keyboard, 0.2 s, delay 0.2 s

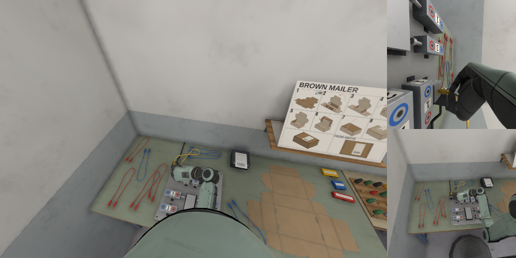R -92 800 421, -26 65 71, -96 -8 -28, 0, tips 22 45 130, 25 64 132, 8 53 89, -13 48 79. Base. Head 7 46. Camera 893, 0 72 70, 100 0 0

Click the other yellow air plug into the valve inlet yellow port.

> f6 thumb 0 1 -1 index 1 -3 -1 middle 0 0 -3 ring 0 0 -1
